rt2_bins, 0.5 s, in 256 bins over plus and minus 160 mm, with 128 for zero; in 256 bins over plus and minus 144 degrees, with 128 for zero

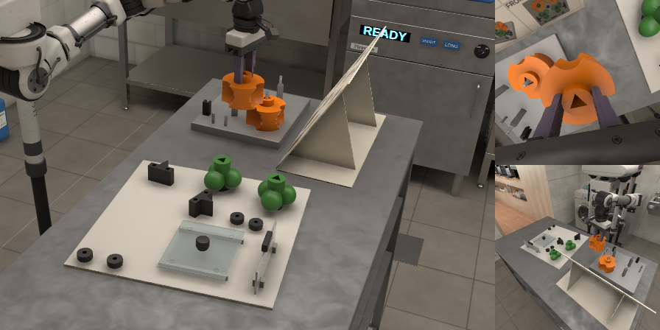R 682 279 1078, -1 -1 -100, -19 -98 1, 39. Base. Camera 1216 -1181 1760, -28 81 -52, 93 36 5

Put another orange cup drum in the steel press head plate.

0 142 222 134 128 128 133 254 128 128 128
